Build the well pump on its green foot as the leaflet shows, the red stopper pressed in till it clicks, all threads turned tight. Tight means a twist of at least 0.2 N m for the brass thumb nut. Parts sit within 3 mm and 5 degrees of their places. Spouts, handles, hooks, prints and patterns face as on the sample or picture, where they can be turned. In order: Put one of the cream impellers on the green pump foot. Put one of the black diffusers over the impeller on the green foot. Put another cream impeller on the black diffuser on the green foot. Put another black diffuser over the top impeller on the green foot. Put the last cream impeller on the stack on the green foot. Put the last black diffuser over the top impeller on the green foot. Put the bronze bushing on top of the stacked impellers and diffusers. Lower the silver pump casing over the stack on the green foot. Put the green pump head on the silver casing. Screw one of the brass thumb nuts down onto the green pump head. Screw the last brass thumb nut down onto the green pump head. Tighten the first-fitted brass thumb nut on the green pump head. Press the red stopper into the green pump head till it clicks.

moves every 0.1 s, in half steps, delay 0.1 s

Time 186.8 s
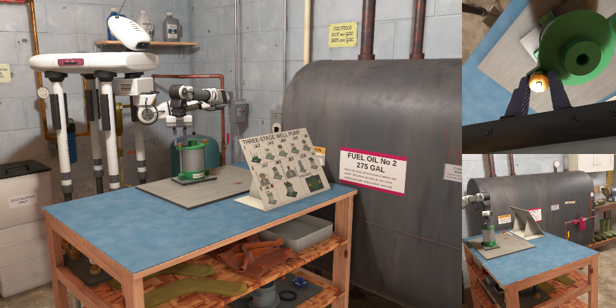C513 R442592709500600501599500487028e482548789

R500500500500612500500e500500500
R500500500501614498500
R500500500500614497500e499494502
R500500500498612499500e499496502
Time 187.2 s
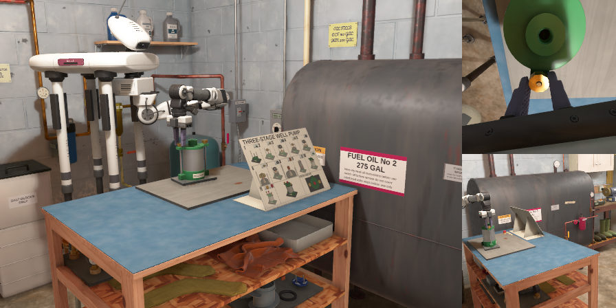C513 R442592709500600501565501424028e483548788

R500500500498612499500e498492503
R500500500498614499500e499498502
R500500500498614499500e500504500
R500500500498612499500e500502500
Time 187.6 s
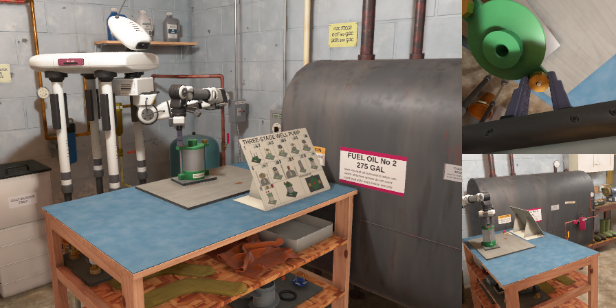C513 R442592709500600501477501403028e482548788

R500500500498612499500e501508498
R500500500498612499500e499498502
R501500498498614499500e500502500
R500500500500614500500e500500500
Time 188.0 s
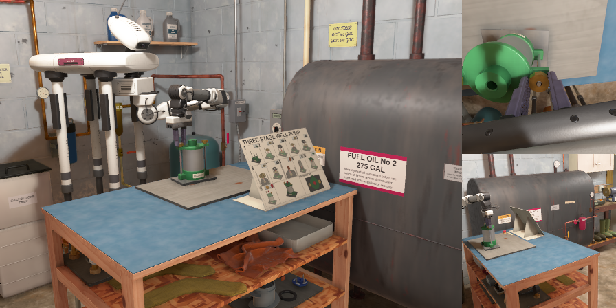C513 R442593709500600501419501442028e483548788

R500500500500612500500e499496502
R500500500500604500500
R500500500500566500500
R500500500500526500500
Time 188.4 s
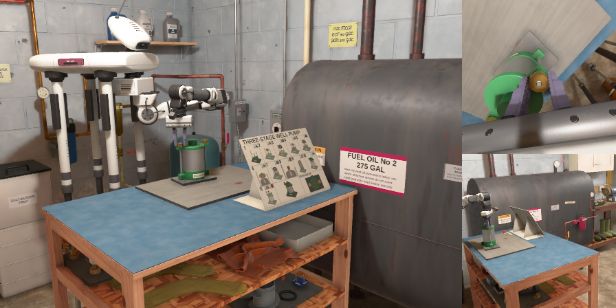C513 R442593709500600501401500515028e483550788

hold
hold
R500500500500498500510
R500500500500496500509
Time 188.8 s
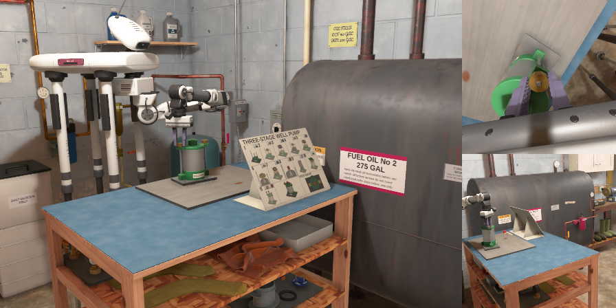C513 R442593709500600501402500519029e483550788

R500500500500492500500
R500500500500482500500
R500500500500450500500
R500500500500420500500
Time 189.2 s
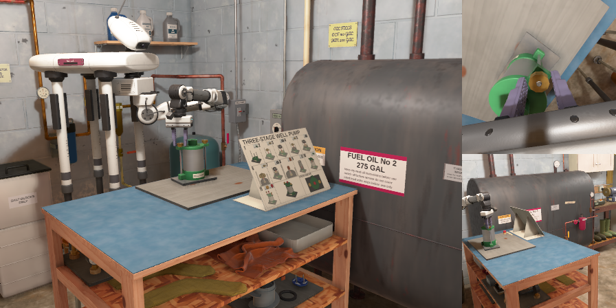C513 R442593709500600501400500493037e483549788

R500500500500404500500
R500500500500402500500
R500500500499402502500
R500500500499402502500
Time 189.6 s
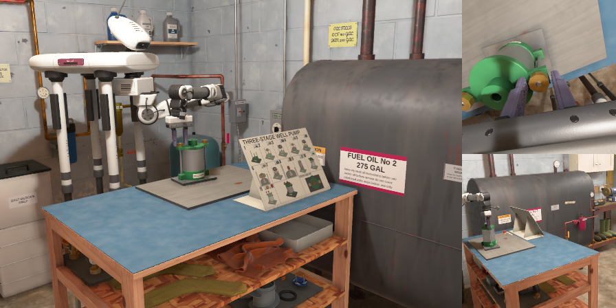C513 R442593709500600501423501436037e481541790

R500500500500402500500e484452511
R500500500500402500500e485460506
R500500500500402500500e496490502
R500500500499408502500
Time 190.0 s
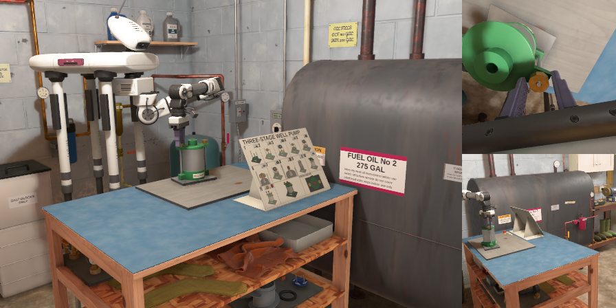C513 R442593709501600501486501401037e478534792

R500500500500442500500
R500500500500478500500
hold
hold
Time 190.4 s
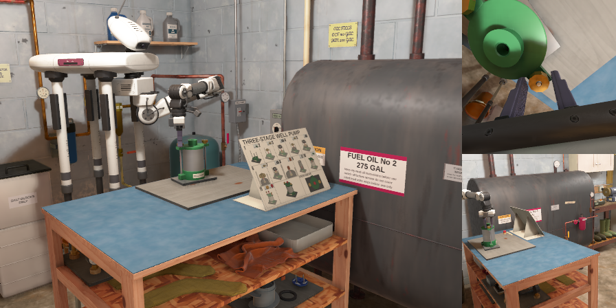C513 R442593709500600500512500401037e478532792

R500500500500502500483
R500500500500504500500
R500500500500510500500
R500500500500518500500
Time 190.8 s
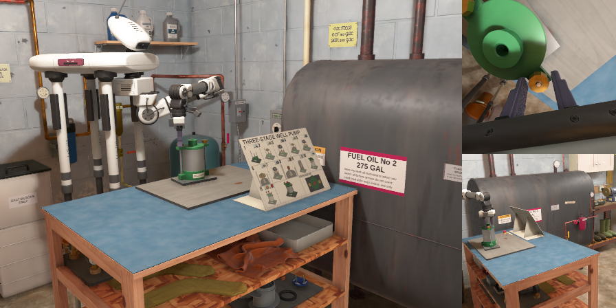C513 R442593709500600500507500400037e478533792

R500500500500544500500
R500500500500568500500
R500500500500568500500
R500500500500556500500
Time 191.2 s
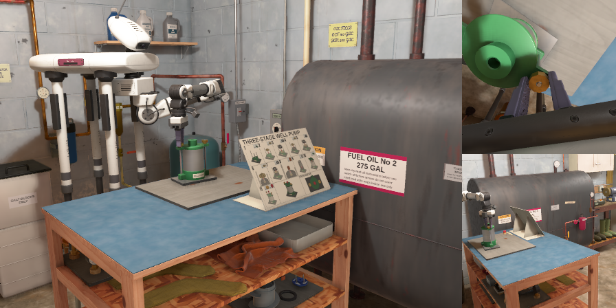C513 R442593709500600501464500407028e480538791

R500500500500550500500
R500500500500550500500
R500500500500552500500
R500500500500550500500
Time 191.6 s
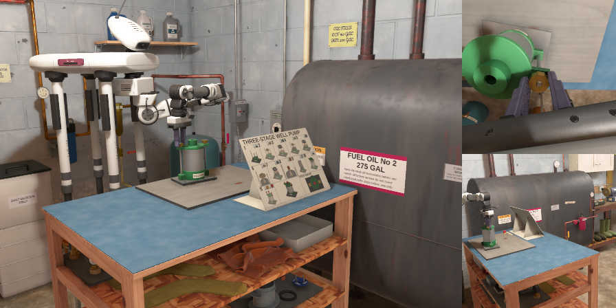C513 R442593709500600501436500423028e481543790

R500500500498538499500
R500500500500488500500
hold
hold
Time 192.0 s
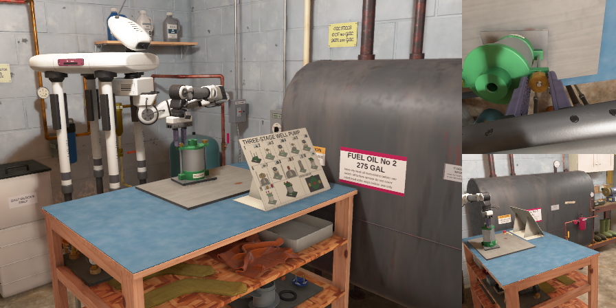C513 R442593709500600501434501425028e481543790

R500500500500500500500
hold
R500500500500502500500
R500500500500510500500
R500500500500516500500
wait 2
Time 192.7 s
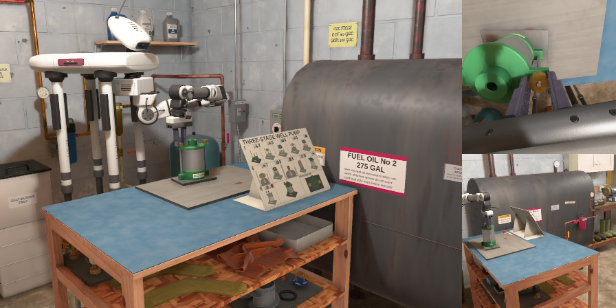C513 R442593709500600501430501429028e481544790

R500500500500504500515
hold
hold
hold
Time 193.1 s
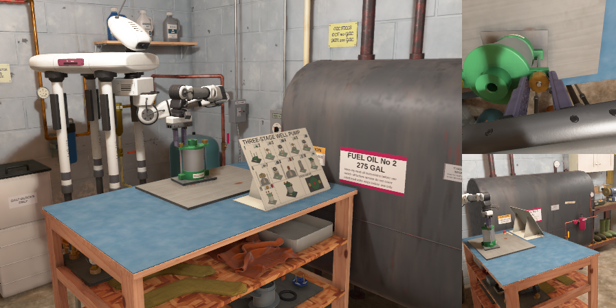C513 R442593709500600501429501429043e481544790

hold
R500492500
R502480501
R506464505500484500500
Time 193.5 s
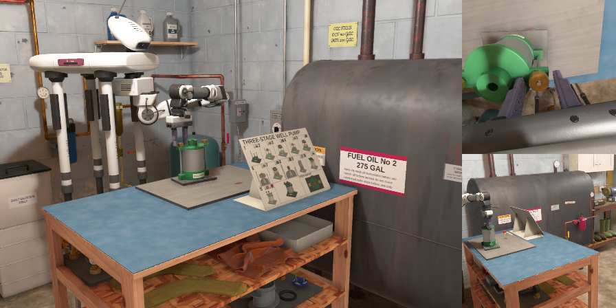C513 R442591709500600501429501430043e481543790

R514452511500462500500
R525454517500438500500
R533464523500418500500
R538478526500406500500
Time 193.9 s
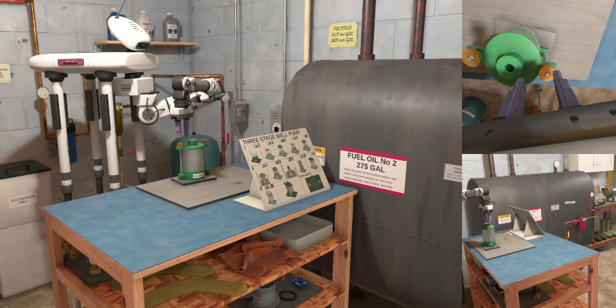C513 R447582713500600501464501407043e478535796

R539490527500404500500
R541500526500404500500e484490541
R539506525502404501500e488498539
R538510526500402500500e485498536
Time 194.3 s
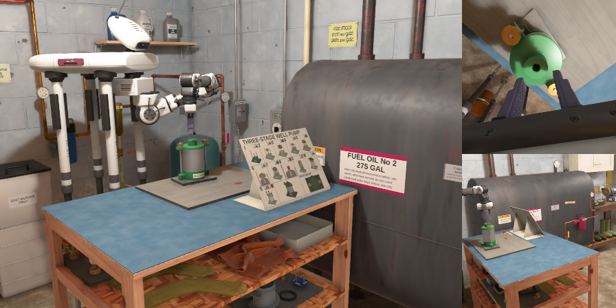C513 R455581718500600501534501406043e474531806

R536512525500402500500e490508533
R535516524500404500500e489502532
R537520523500404500500e491508531
R535528524500406500500e494516528
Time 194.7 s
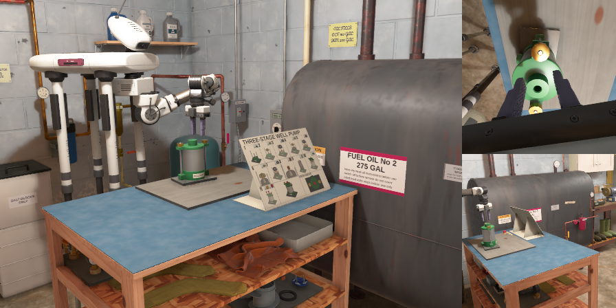C513 R463584723500600501588500452043e472532813

R531538521500408500500e492510527
R522538517500430500500
R510530507500458500500
R503518502501480498500
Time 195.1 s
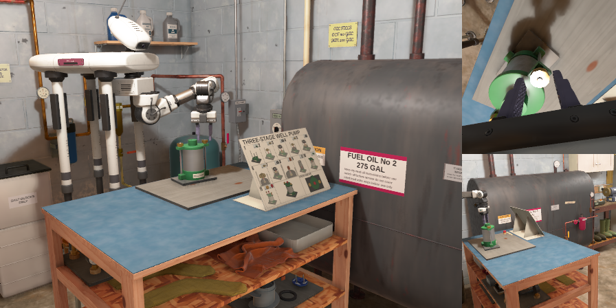C513 R468592727499600501600501501043e470533817

hold
R500502500500500500500
hold
hold
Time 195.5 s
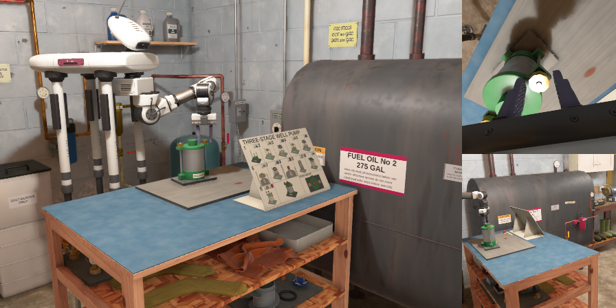C513 R468593727500600501600500504043e470533817

hold
hold
R498500499
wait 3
R502498501500500500477
R502498501500502500500
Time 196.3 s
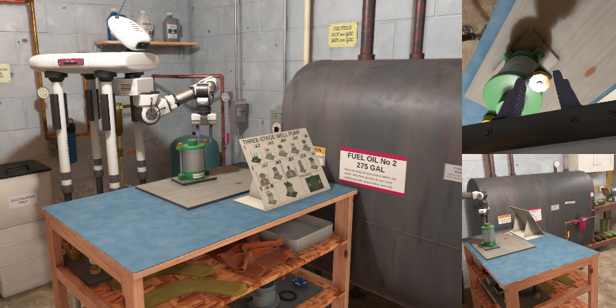C513 R468592727500600501600500504043e470533817

R502498501500508500500
R500500500500518500500
R500500500500540500500
R500500500500562500500
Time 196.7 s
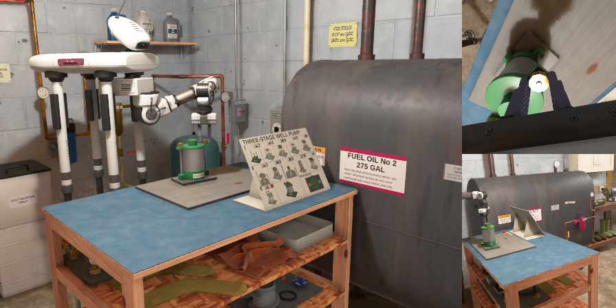C513 R468592727500600501599500488028e471535817

R500500500500566500500
R500500500500560500500
R500500500500556500500
R500500500500554500500
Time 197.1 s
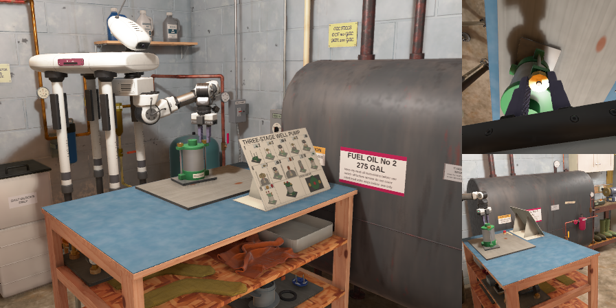C513 R468592727500600501582501443027e473540816

R500500500500542500500
R500500500500482500500
hold
hold
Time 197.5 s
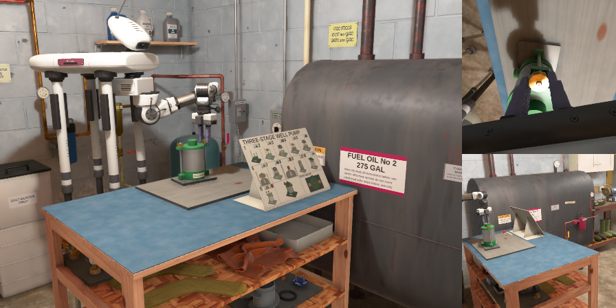C513 R468592727500600501583501445027e473540816

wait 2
R500500500500504500500
R500500500500510500500
R500500500500512500500
hold
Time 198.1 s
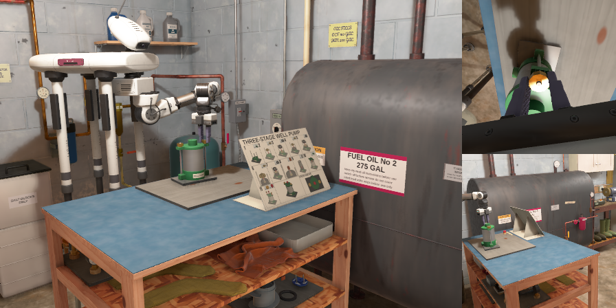C513 R468592727500600501582501443027e473541816

hold
R500500500500504500514
hold
hold
hold
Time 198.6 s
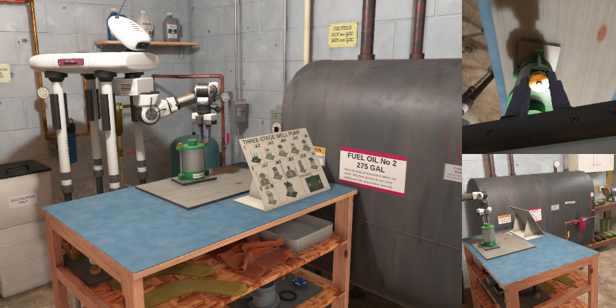C513 R468592727500600501581501442028e473541816

hold
hold
R500498500
R502486501
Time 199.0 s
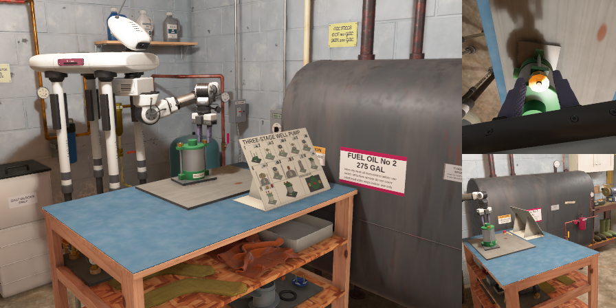C513 R468592727500600501580501441041e473541816

R506472499
R522456497
R544450495
R572462492
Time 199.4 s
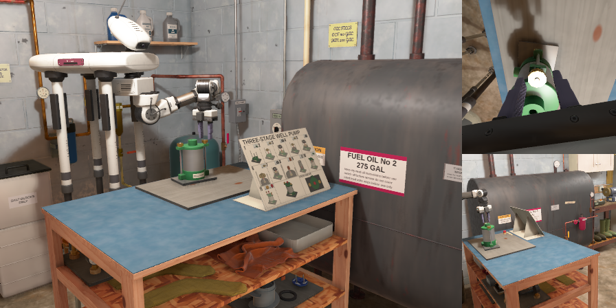C513 R471585726500600501580501441041e473538815

R594484488
R605508487
R605526487
R601542489
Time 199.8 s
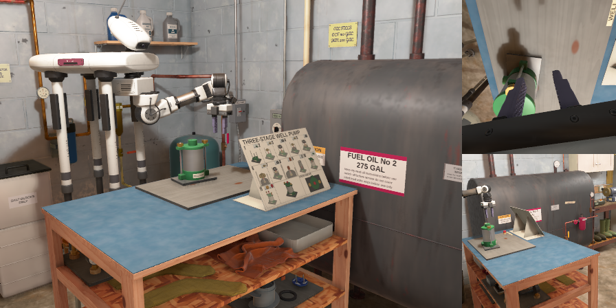C513 R491583724499600501580501441041e475540810

R596554490
R591562489
R587568488
R587570488500502497500
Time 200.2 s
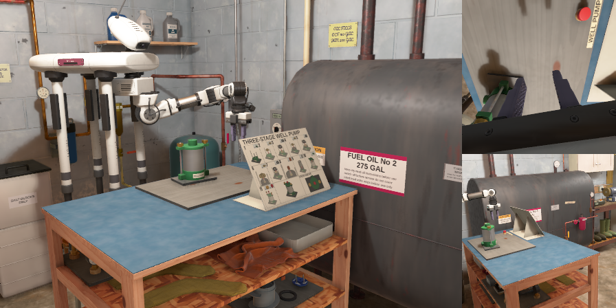C513 R511594721499600501580502441041e479547803

R587570488
R587570488
R584570488
R574568491
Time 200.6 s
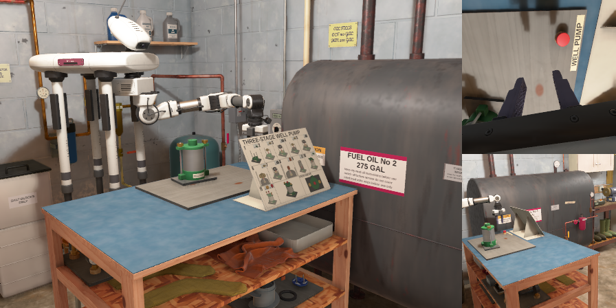C513 R530609719499600501580501440041e483555794

R562562492
R542550494
R521534496
R508518499
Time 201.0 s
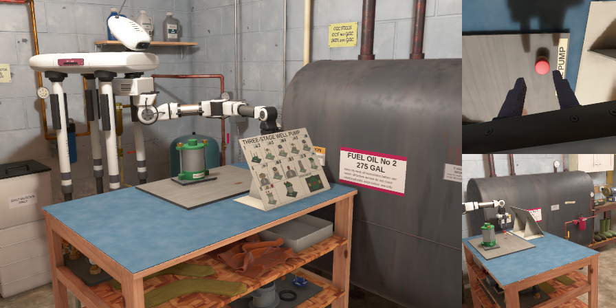C513 R541620717500600501580501440041e484561787

R501506498500500500500
hold
hold
R500512500
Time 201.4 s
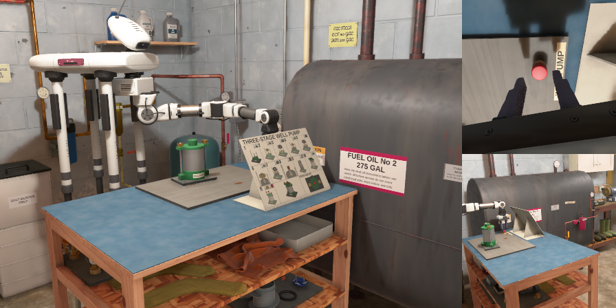C513 R541622717500600501580501440041e484561786

R500524500
R501532498
R501532498
R500526500
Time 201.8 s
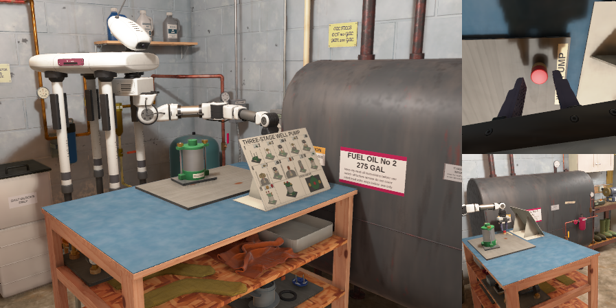C513 R541627717499600501580501440041e484564786

R500518500
R500510500
hold
hold
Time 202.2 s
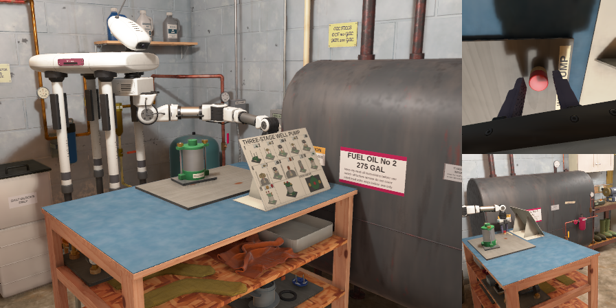C513 R541630717500600501580501440041e484566786

hold
R500500503500500500476
hold
R500500500
hold
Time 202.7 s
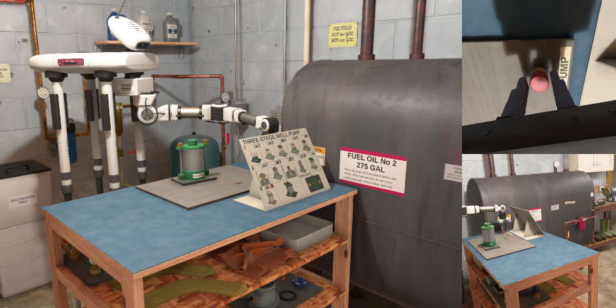C513 R541630717500600501580501440026e484566786

hold
hold
R499492502
R496480499
R484464501
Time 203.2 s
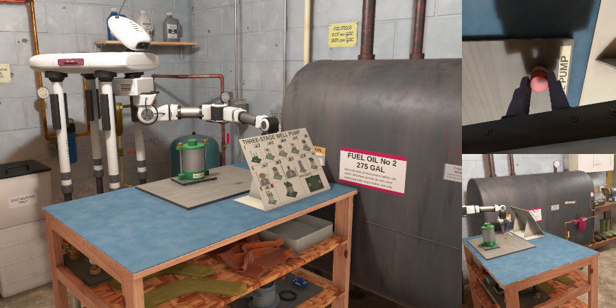C513 R541628717500600501580501440026e484565787

R466450499
R443440499
R424438500500500500500
R413440499
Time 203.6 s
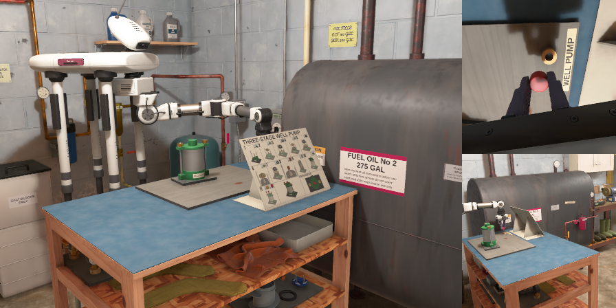C513 R530617717501600501580500440026e483558794

R406444499
R403446499e488478539
R404446500e489476532
R404446500
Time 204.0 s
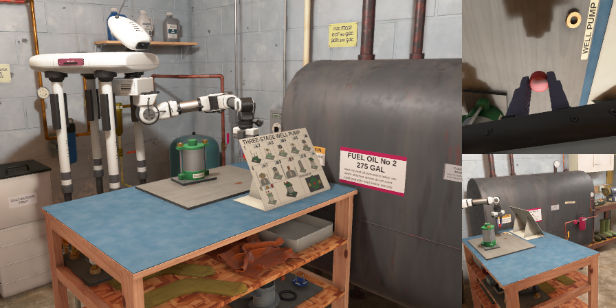C513 R510605717501600501580500440026e480552802

R404446500
R404446500
R404448500
R403446499
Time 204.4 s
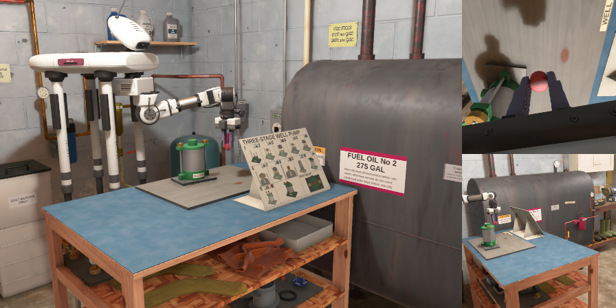C513 R487592718501600501580500440026e478544806

R403446499
R403446499499498502500
R404448500
R407458500
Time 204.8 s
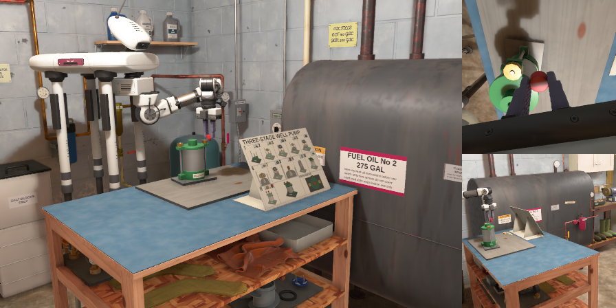C513 R469583718501600501580500441026e475537807

R414474498
R432492496
R461512498
R484518501
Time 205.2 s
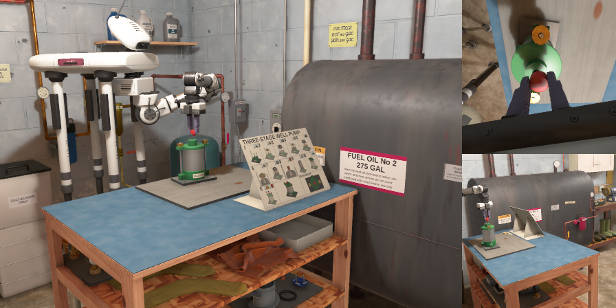C513 R455581718500600501580500441026e475533805

hold
hold
hold
R503506500499500502500
R503512500496500505500
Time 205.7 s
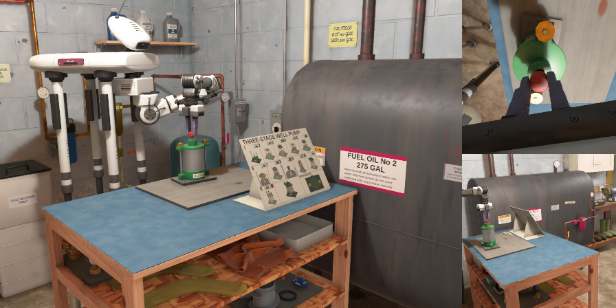C513 R455582718500600500580500441026e475534806

R502516501
R502516501497500500500
R500516500
R500516500
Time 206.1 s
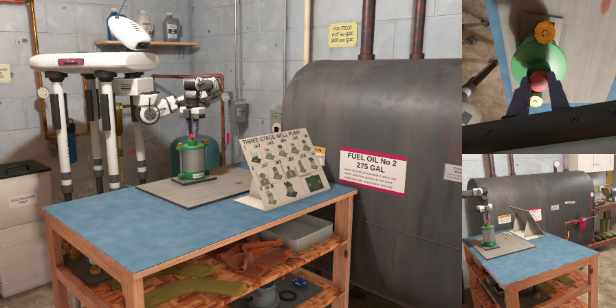C513 R455586718498600498580500441026e476537807

R500518500
R500516500
R500522500
R500528500
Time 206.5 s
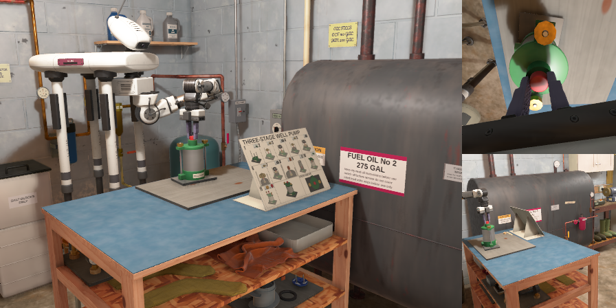C513 R455587718499600498580500441026e476537807

R502530501
R502534501
R502538501
R500540500
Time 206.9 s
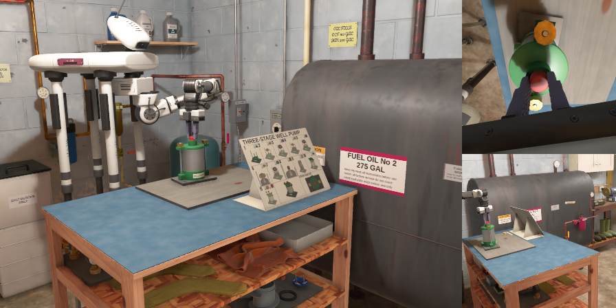C513 R455587718499600497580499441026e476538807

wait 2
R502540501
hold
R500538500
R500526500
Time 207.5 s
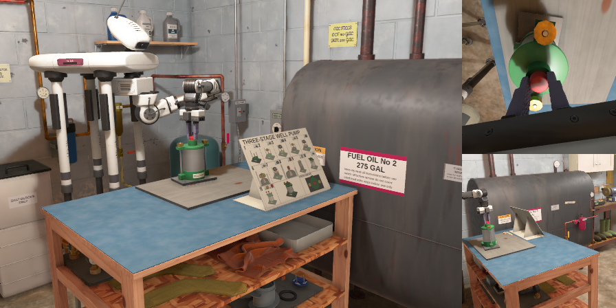C513 R455587718499600497580499441026e476538807

R500514500
R500504500
R500498500
R500496500502500501500
